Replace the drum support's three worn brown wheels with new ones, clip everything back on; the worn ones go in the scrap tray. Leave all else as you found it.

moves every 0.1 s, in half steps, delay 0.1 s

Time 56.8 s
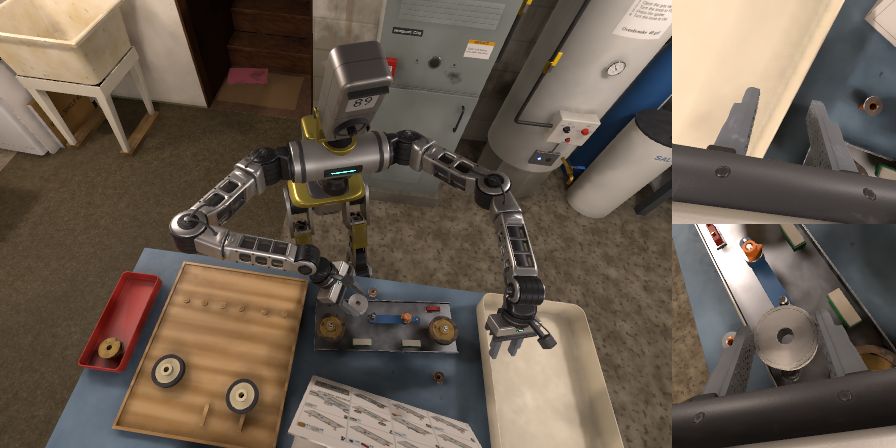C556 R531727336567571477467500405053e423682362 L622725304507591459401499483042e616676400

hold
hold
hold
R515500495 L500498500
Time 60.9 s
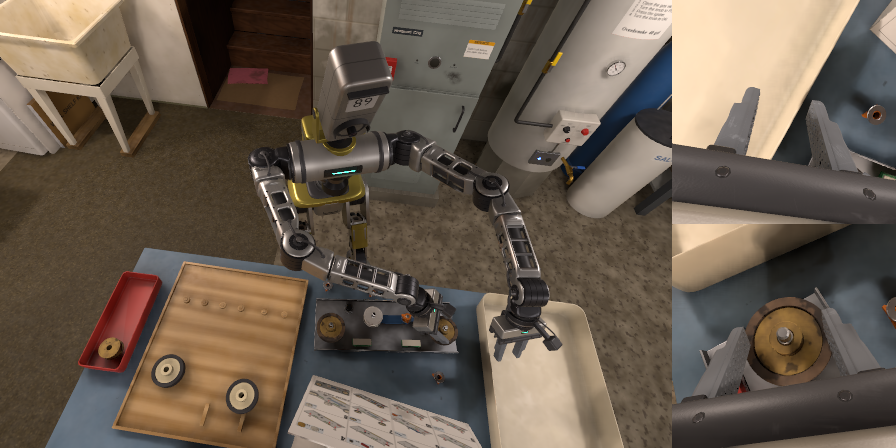C556 R593739324568570478470499405064e488693358 L623725303508591458402500482042e615677398

R500500500500500500460
R500500500500500500460
R500500500500500500464
hold
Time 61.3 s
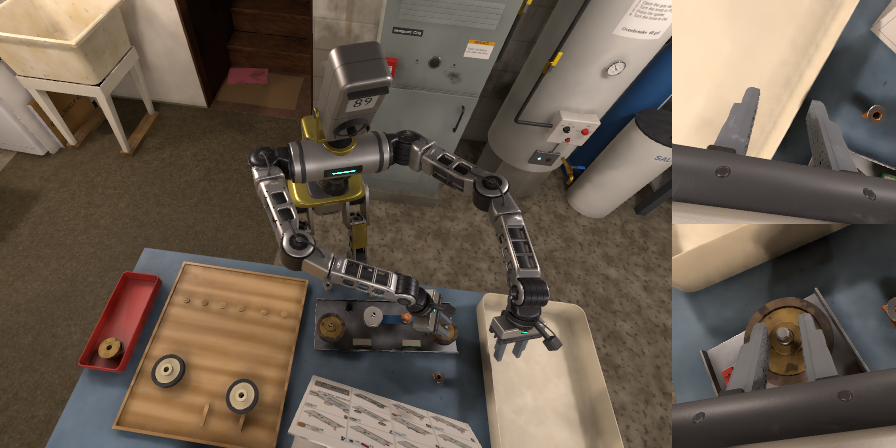C556 R593739324568570478470500405026e488693358 L623725303508591458402500482042e615677398

R500498500
R500486500
R500468500
R498450499
R497438501
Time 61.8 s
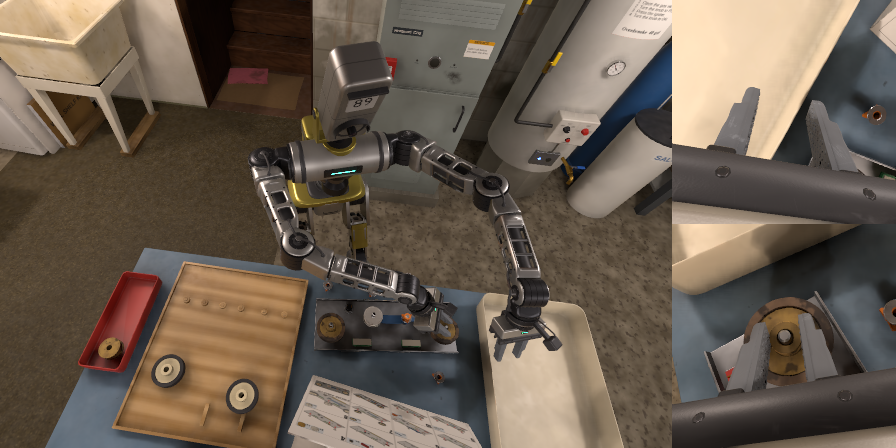C556 R593735324567570478470500405026e487691358 L623725303508591458402500482042e615677398

R491436504
R480444506
R453466515
R426486524
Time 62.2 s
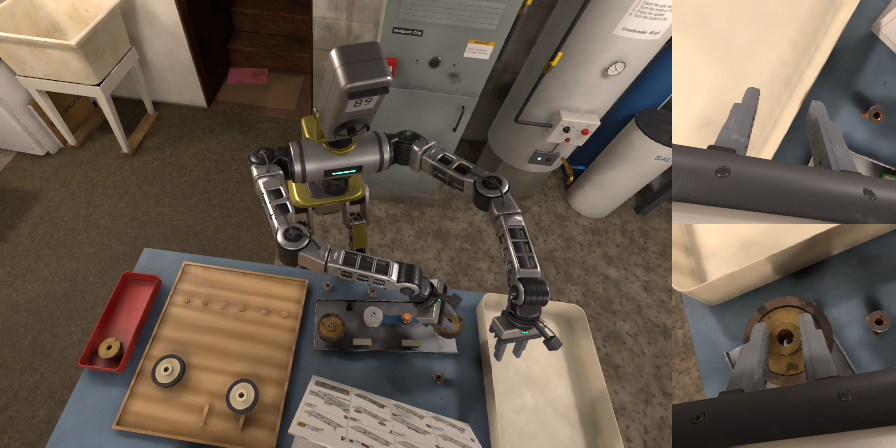C556 R591722325567570478469499405026e484684357 L623725303508591458402500482042e615677398

R413494525
R415496527e412478489
R437498522
R461500513
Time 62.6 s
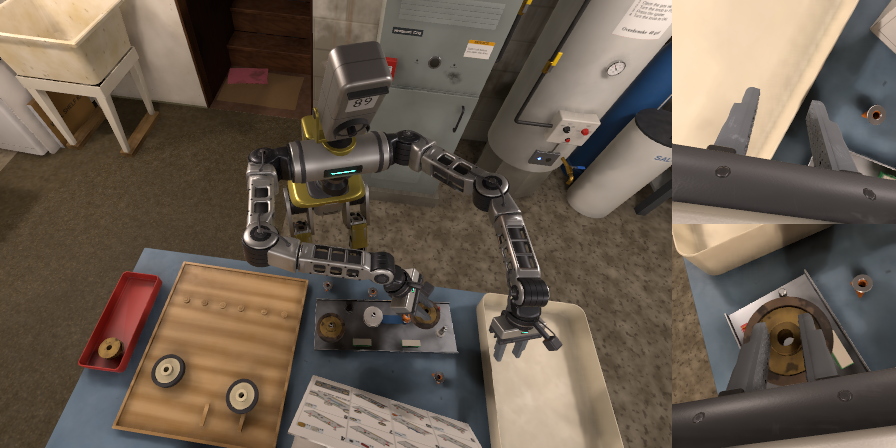C556 R573720330568570478469499405026e465679354 L623725303507591458402500482042e615677398

R482502505502500501500
hold
hold
hold
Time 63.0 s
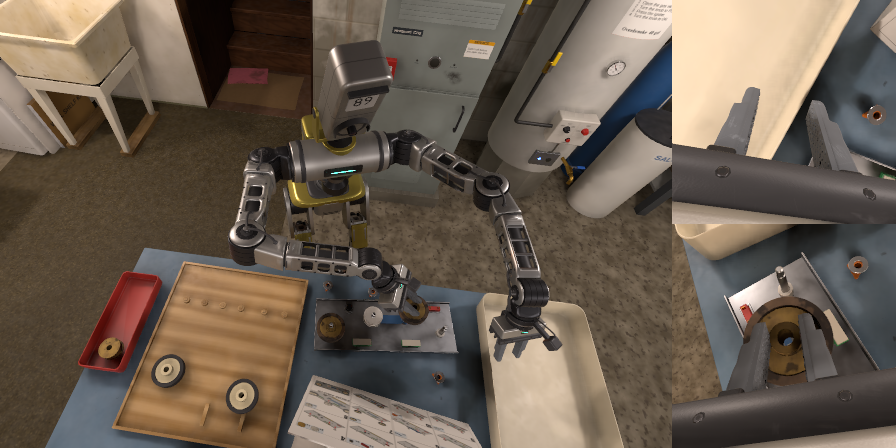C556 R568720332567571478469500405026e459678353 L623725303508591458402500482042e615676398

R498498499504502498500 L493496500498500506506
R497494498508506495500 L483492504497500512500
R494490494514514490500 L471490505495502523500
R492486490517518485500 L459484505492502531500
